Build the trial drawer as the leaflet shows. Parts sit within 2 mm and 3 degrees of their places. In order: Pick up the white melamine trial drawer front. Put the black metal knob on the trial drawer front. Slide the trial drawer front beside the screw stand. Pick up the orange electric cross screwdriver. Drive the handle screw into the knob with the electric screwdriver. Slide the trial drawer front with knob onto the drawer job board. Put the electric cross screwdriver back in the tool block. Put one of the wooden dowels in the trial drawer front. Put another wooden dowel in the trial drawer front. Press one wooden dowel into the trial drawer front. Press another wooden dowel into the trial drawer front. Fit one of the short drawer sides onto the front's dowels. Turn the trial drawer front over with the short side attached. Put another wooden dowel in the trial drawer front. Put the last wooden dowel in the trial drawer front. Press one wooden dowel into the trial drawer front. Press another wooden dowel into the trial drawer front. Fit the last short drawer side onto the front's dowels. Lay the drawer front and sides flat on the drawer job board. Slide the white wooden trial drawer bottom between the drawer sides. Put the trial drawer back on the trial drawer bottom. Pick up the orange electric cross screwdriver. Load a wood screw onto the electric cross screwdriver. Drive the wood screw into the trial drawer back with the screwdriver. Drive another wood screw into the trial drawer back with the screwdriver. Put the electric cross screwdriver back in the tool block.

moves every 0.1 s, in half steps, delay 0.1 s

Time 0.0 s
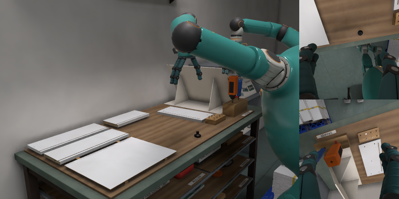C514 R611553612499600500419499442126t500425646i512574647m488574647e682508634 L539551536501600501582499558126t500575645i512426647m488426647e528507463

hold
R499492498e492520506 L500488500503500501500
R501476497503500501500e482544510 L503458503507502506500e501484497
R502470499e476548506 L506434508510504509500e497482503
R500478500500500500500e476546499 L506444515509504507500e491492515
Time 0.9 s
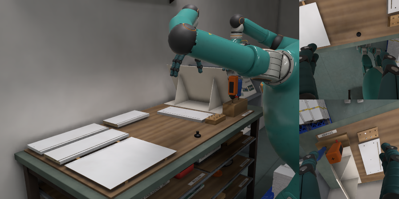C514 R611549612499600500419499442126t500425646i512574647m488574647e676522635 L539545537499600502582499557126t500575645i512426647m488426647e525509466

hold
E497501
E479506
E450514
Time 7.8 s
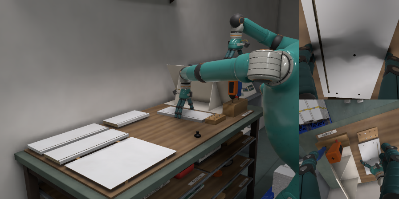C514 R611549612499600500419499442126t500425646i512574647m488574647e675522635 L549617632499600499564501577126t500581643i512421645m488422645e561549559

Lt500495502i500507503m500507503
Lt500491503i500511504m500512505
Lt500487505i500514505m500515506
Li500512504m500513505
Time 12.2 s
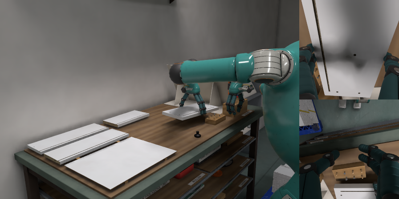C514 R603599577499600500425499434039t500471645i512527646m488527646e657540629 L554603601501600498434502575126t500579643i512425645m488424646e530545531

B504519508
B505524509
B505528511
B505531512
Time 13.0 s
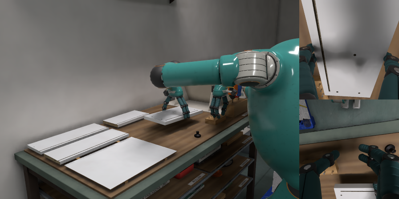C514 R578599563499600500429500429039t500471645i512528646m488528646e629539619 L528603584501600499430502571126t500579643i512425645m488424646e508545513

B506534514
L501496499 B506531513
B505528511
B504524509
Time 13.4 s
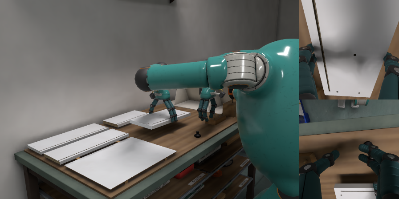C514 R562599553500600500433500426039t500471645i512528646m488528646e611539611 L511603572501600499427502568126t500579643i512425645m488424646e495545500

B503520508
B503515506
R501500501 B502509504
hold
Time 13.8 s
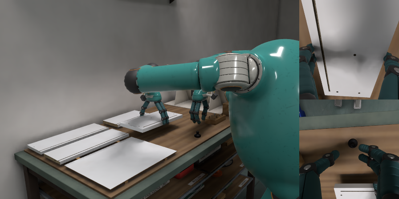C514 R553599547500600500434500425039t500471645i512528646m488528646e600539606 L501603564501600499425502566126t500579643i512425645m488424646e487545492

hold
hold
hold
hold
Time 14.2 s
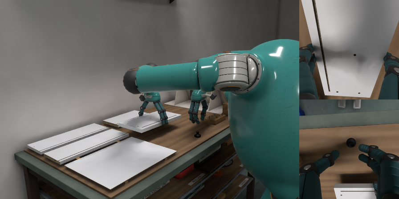C514 R553599547499600500435500424039t500471645i512528646m488528646e599539605 L501603564501600499425502566126t500579643i512425645m488424646e486545491

E497500
E481500
E451500
E418500
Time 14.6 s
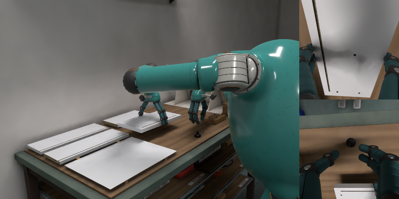C514 R552600547500600500435500424039t500471645i512528646m488528646e599540605 L501603564501600499425502566126t500579643i512425645m488424646e486545491

E394500
E387500
E400500
E429500
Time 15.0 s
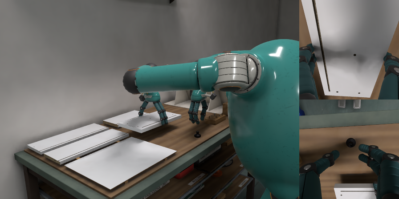C514 R552600547500600500435500424039t500471645i512528646m488528646e599540605 L501603564501600499425502566126t500579643i512425645m488424646e486545491

hold
hold
hold
hold
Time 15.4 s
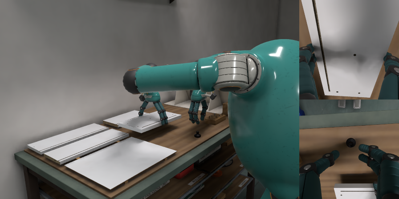C514 R552600547500600500435500424039t500471645i512528646m488528646e599540605 L501603564501600499425502566126t500579643i512425645m488424646e486545491

hold
Lt500485506i500509504m500510504
hold
R498528498
R493570495
R493580495
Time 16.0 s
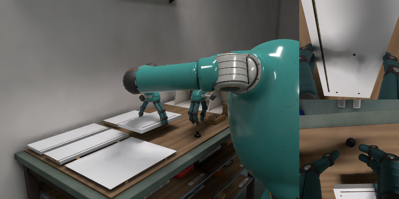C514 R552602546499600500435500424039t500471645i512528646m488528646e599541605 L501603564501600499425502566126t500578644i512423645m488423645e486545491

R496556497500500500500 Lt500487504i500511504m500513504
R500528500
hold
hold
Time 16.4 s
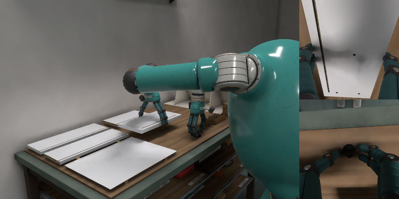C514 R551615546500600500434500424039t500471645i512528646m488528646e599549603 L501603564501600499425502566126t500578644i512423645m488424646e486545491

R500500500
Rt500504500i500496500m500496500
hold
hold
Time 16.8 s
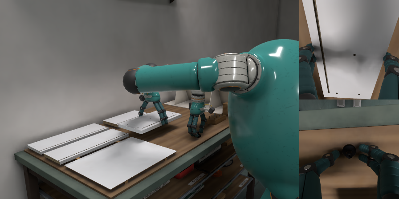C514 R551615546500600500435500424039t500471645i512527646m488527646e599549603 L501603564501600499425502566126t500578643i512423646m488424645e486545491

Rt500504500i500496500m500496500
Rt500504501i500496501m500496501
hold
Rt500504500i500496500m500496500
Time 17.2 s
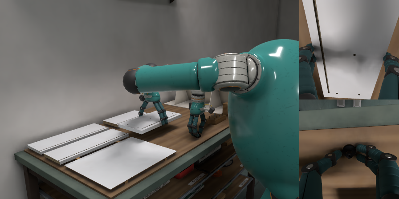C514 R551615546500600500434500424029t500477645i512522646m488522646e599549603 L501603564501600499425502566126t500578643i512423646m488424645e486545491

Rt500505500i500495500m500495500
Rt500506500i500494500m500494500
Rt500505500i500495500m500495500
Rt500505500i500495500m500495500
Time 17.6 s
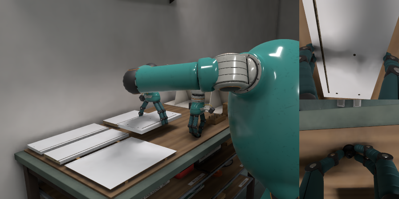C514 R551615546500600500434500424019t500482646i512518647m488518647e599549603 L501603564501600499425502566126t500578643i512423646m488424645e486545491

Rt500505500i500494500m500494500
Rt500502499i500498499m500498499
Rt500506497i500495498m500495498
Rt500510495i500492496m500492496
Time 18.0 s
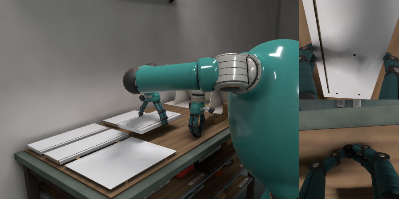C514 R551615546500600500434500424013t500484646i512515648m488515648e599549603 L501603564501600499425502566126t500578643i512423646m488424645e486545491

Rt500512495i500491496m500490496
hold
hold
hold
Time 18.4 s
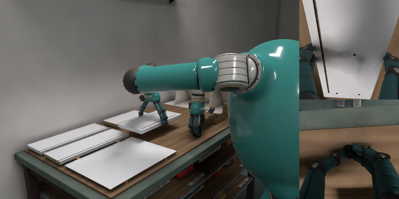C514 R551615546500600500435500424012t500485645i512515647m488515647e599549603 L501603564501600499425502566126t500578643i512423646m488424645e486545491

hold
hold
hold
R500488500
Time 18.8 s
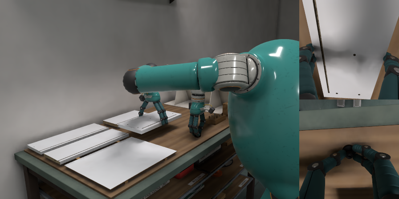C514 R551615546500600500434500424012t500485645i512515647m488515647e599549604 L501603564501600499425502566126t500578643i512423646m488424645e486545491

R502478502
R500468520
R500466545
R503478574
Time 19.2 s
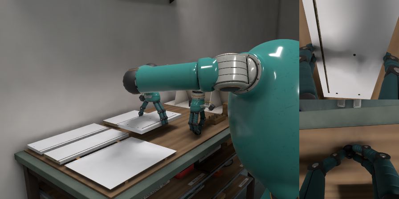C514 R551611548500600500435500424012t500485645i512515647m488515647e600546605 L501603564501600499425502566126t500578643i512423646m488424645e486545491

R503494594
R503500602
R503500604
R503500604
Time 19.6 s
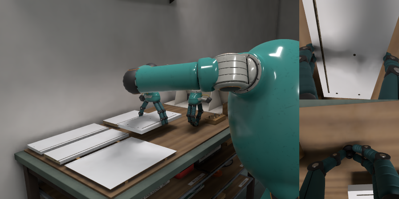C514 R552608567500600500435500424012t500486645i512515647m488515647e612543612 L501603564501600499425502566126t500578643i512423646m488424645e486545491

R503500604
R503500602e538484513
R504502600
R503518574
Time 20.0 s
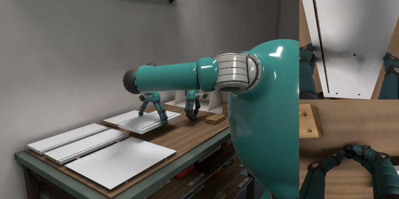C514 R552608590500600500435500424012t500486645i512515647m488515647e622540616 L501603564501600499425502566126t500578643i512423646m488424645e486545491

R501536547
R500534522
R501520506m500491496
R502510498t500505497i500496497m500496497 Li500509503
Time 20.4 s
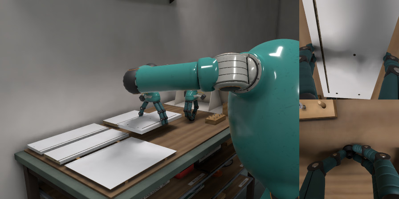C514 R552613602500600500435500424012t500486645i512515647m488515647e625543617 L501603564501600499425502566126t500578643i512424646m488424645e486545491

Rt500493500i500506499m500506499
Rt500485501i500513500m500513500
Rt500484501i500515500m500514500
Ri500511501
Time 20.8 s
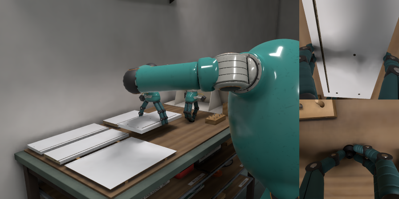C514 R553615602500600500435500424021t500481645i512519646m488519646e625543617 L501603564501600499425502566126t500578643i512424645m488424645e486545491

Rt500495500i500505500m500505500
Rt500499500
R500496500
R500476500
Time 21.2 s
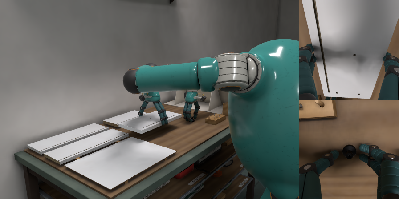C514 R553615602500600500435500424042t500470646i512529647m488529646e625543617 L501603564501600499425502566126t500578643i512424645m488424645e486545491

R500454500
R500444500
R500446500
R500466500
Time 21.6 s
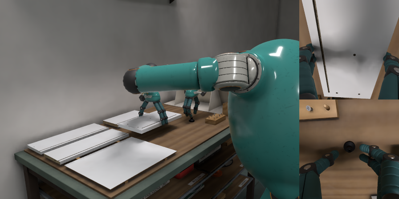C514 R553607602499600500435500424042t500470646i512529646m488529647e626539617 L501603564501600499425502566126t500578643i512424645m488424645e486545491

R500490500
hold
hold
R531454506t500496500i500504500m500504500
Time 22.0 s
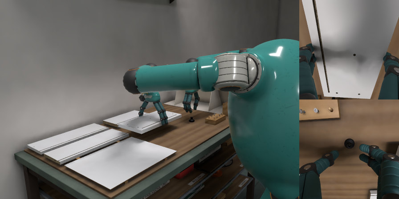C514 R553602602500600500435500424042t500470646i512529646m488529647e626537617 L501603564501600499425502566126t500578643i512424645m488424645e486545491

R563408514t500488500i500512500m500512500 Lm500513505
R576390516e575432510
R577394514498500498500
R575394514
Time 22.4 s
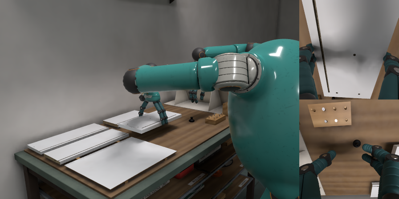C514 R563587604499600501435500424059t500461646i512537647m488537647e637528619 L501603564501600499425502566126t500578643i512424645m488424646e486545491

R574392518
R583404526
R591418533 L504498501
R592442541 L520498504
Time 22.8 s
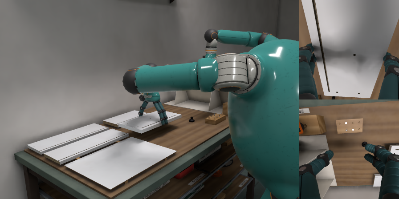C514 R580564608500600500435500424065t500458646i512541646m488541647e654517618 L501603564501600499425502566126t500578643i512424645m488424646e486545491

R589466547e586476473 L536498505
R588488553 L542500506
R587500559 L544500506
R584508560 L544500506500500498500
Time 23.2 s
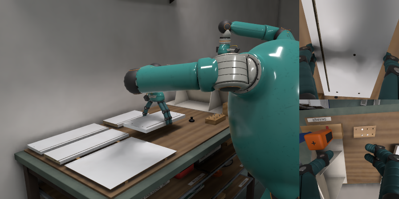C514 R600556619500600500435500424066t500458646i512541646m488541646e673512612 L507603565501600499425502566126t500578643i512424645m488424646e487545493

R579506555 L542498506
R549504533 L542500506
R517502509 L542500506
L542500506498500498500
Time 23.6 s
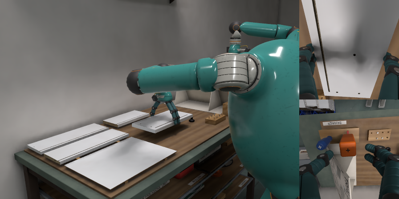C514 R616557630500600500435500424066t500458646i512541646m488541646e685511606 L516604566502600499425502566126t500578643i512424645m488424646e489547496

L540500505
R500500500 L542498506
L540498505
L526498503
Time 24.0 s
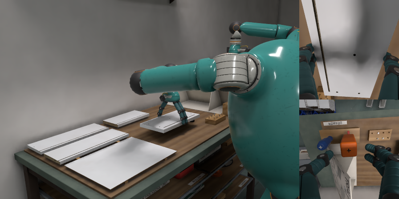C514 R616557630500600500435500424066t500458646i512541646m488541646e686511606 L525604567503600498425503566126t500578643i512424645m488424646e492548501

hold
hold
L521498528
L544498557
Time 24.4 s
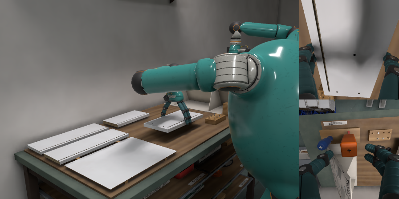C514 R616557630500600500435500424066t500458646i512541646m488541646e686511606 L529605568503600498425503566126t500578643i512424645m488424646e493548502

L557498567
L555498565502500500500
L553498565
L553496565
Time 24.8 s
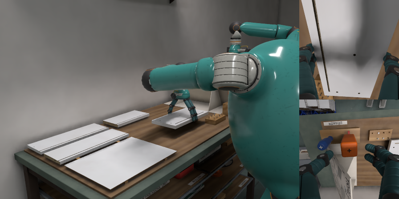C514 R616557630500600500435500424066t500458646i512541646m488541646e685511606 L539605581503600498425504566126t500578643i512424645m488424646e503548515

L553498565
L551498562
L545502555
L537508543
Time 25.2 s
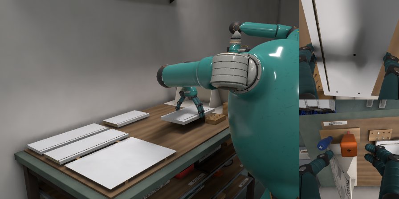C514 R616557630500600500435500424066t500458646i512541646m488541646e685511606 L551605595503600498425504566126t500578643i512424645m488424646e519547527

L520516524
L507518507
L500512500
L500502500502500500500
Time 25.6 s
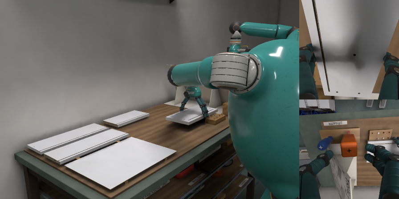C514 R616557630500600500435500424066t500458646i512541646m488541646e685511606 L556609601503600498425503566126t500578643i512424645m488424646e528547532

hold
hold
L500500498
L501504496
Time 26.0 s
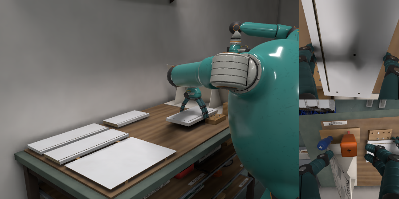C514 R616557630500600500435500424066t500458646i512541646m488541646e685511606 L556609601503600499425503566126t500578643i512424645m488424646e528548532

hold
hold
hold
hold
hold
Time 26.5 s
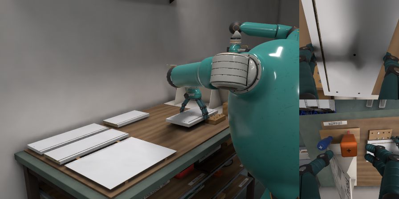C514 R616557630500600500435500424066t500458646i512541646m488541646e686511606 L556610601503600499425503566126t500578643i512424645m488424646e527548531

L502496500
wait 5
L502498498
hold
hold
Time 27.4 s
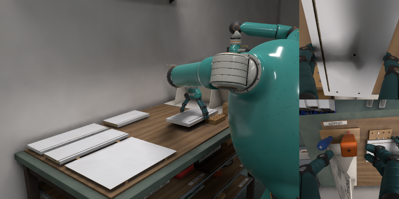C514 R616557630500600500435500424066t500458646i512541646m488541646e686511606 L557610601503600499425503566126t500578643i512424645m488424646e528548532

hold
L498496500
hold
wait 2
L500500502
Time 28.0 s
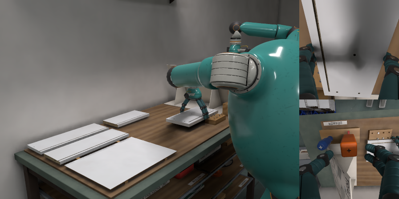C514 R616557630500600500435500424066t500458646i512541646m488541646e685511606 L556610601503600499425503566126t500578643i512424645m488424646e527548531

L500502502
hold
hold
hold
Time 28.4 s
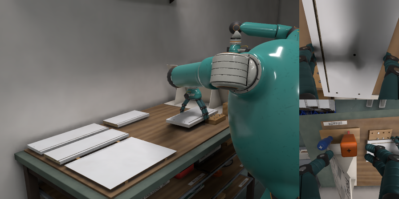C514 R616557630500600500435500424066t500458646i512541646m488541646e685511606 L556610601503600499425503566126t500578643i512424645m488424646e528548532

hold
hold
R500516502507498507500t500503500i500497500m500497500 Lt500488505i500507503m500511504
R497532506514496513500i500498500m500498500 L500500500t500495502i500503501m500505502
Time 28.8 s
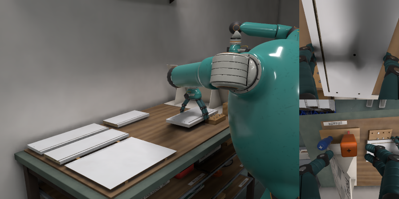C514 R615558630499600501435500424066t500458646i512541646m488541646e685511606 L556610601503600499425503566126t500578643i512424645m488424646e528548532

R499542504512496510500t500507500i500495500m500495500 Lt500501500i500499500m500499500
R500546502t500501500i500499500m500499500 L499500496t500502499i500498499m500498499
R500548500502500502500t500506499i500495500m500495500 L485502483505500497500t500503499i500497498m500497498
R500550500t500499500i500499500m500499500 L470502466507500495500t500503498i500496497m500496497
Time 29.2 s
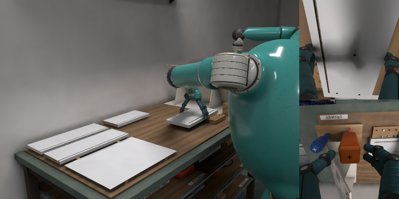C514 R615567631493599508436502423058t500462646i512537647m488538647e690511603 L556610600503600500425503566126t500581642i512422645m488422645e527548531

R500548500 L463502457509500494500t500509494i500491493m500491494
R498548498t500498500 L463502457510500492500t500507495m500493495
R500550498 L463502459510500492500t500504497i500495497
R500546500 L465500459509500494500
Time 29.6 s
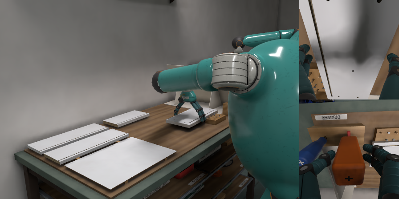C514 R615578631493599508436502423057t500462645i512536647m488536647e690513603 L548611591508599507425502566126t500588638i512414639m488415640e512551522

R500528500 L465500459509498494500
L467502461507498493500
R500500500 L480502476
hold
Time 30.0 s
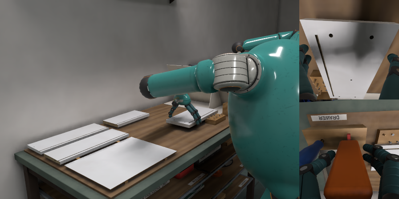C514 R615583631493599508436502423057t500462645i512536647m488536647e690514604 L541611583513598514424501565126t500588638i512413639m488414639e500554509

hold
L500500500
Rt500504500i500496500m500496500 Lt500496503i500505503m500504503
Rt500505500i500495500m500495500 Lt500495504i500506504m500505504
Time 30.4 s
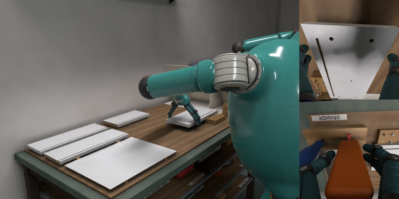C514 R615583631493599508436502423057t500462645i512536647m488536647e690514604 L541611583513598514424501565126t500588638i512414639m488414639e499554508

Lt500495504i500506504m500505504
Rt500505500i500495500m500495500 Lt500494504i500505504m500507504
Rt500505500i500495500m500495500 Lt500493503i500506503m500508504
Rt500505500i500495500m500495500 Lt500494503i500507503m500508503
